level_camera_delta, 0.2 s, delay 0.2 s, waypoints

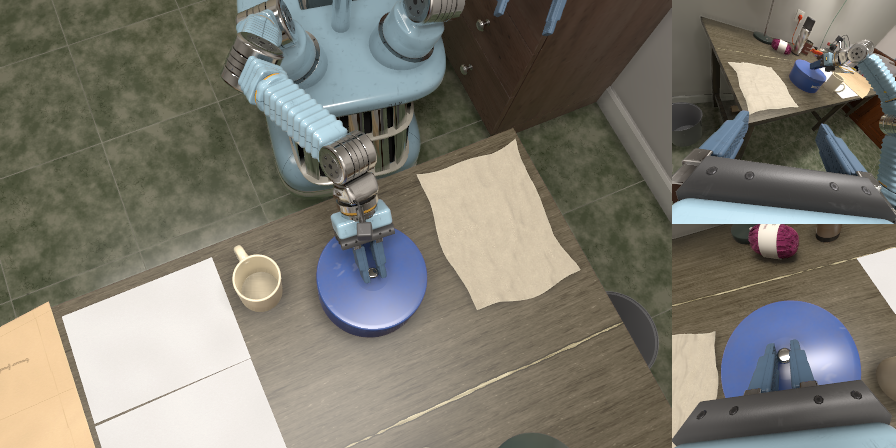R 95 1170 322, 23 72 -65, -94 0 -33, 20. L 389 1095 801, -31 37 -88, -94 -24 23, 94. Camera 1280, 2 94 33, 100 -3 0

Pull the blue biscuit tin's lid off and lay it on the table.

R500465500500500500480 L500500500500500500500
